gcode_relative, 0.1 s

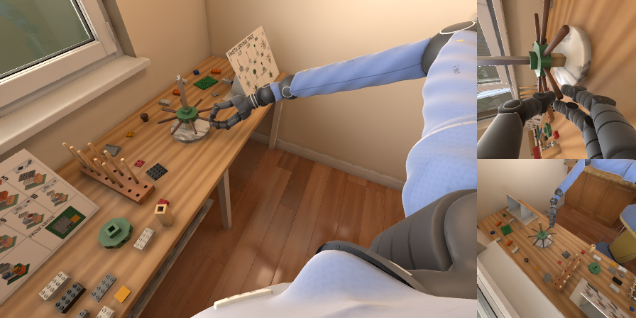R 827 -226 102, 25 87 -43, -20 -39 -90, 1, tips 0 -13 176, 15 17 179, -15 4 175. Base. Camera 127 -39 688, 59 -26 -76, -40 -91 0

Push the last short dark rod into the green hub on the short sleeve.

G91 G1 X0.0 Y0.0 Z0.0 A0.0 B0.0 C0.0 S15.3
M100 (thumb) 0.0 -3.1 0.0
M100 (index) 0.0 1.8 0.0
M100 (middle) 0.0 4.4 0.9
